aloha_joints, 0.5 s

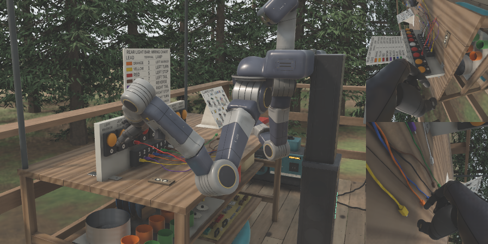R joints 66 16 -26 94 -8 -58 -35, 401 -587 66, -16 -62 -77, 97 -25 0, 12, tips 15 28 124, 15 67 125, 6 43 74, -10 40 66, -21 39 59. L joints 83 53 -30 91 95 -110 -108, 401 440 287, 71 0 -71, 1 100 0, 13, tips 15 -27 124, 15 -67 126, 6 -44 74, -10 -41 66, -21 -39 59. Torso joints 647. Base. Camera -228 1265 556, 45 -87 -20, -89 -46 0
[1.443, 0.920, -0.522, 1.593, 1.661, -1.927, -1.890, 0.13, 0.015, -0.027, 0.124, 0.015, -0.067, 0.126, 0.006, -0.044, 0.074, -0.010, -0.041, 0.066, -0.021, -0.039, 0.059, 1.146, 0.278, -0.460, 1.640, -0.145, -1.019, -0.614, 0.13, 0.015, 0.028, 0.124, 0.015, 0.067, 0.125, 0.006, 0.043, 0.074, -0.010, 0.040, 0.066, -0.021, 0.039, 0.059, 0.647, 0.000, 0.000, 0.000]

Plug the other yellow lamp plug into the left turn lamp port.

[1.444, 0.920, -0.522, 1.592, 1.662, -1.927, -1.890, 0.13, 0.015, -0.027, 0.124, 0.015, -0.067, 0.126, 0.006, -0.044, 0.074, -0.010, -0.041, 0.065, -0.021, -0.038, 0.059, 1.087, 0.150, -0.486, 1.509, -0.554, -0.737, -0.397, 0.10, 0.015, 0.031, 0.124, 0.015, 0.064, 0.125, 0.006, 0.044, 0.074, -0.010, 0.040, 0.066, -0.021, 0.039, 0.060, 0.647, 0.000, 0.000, 0.000]
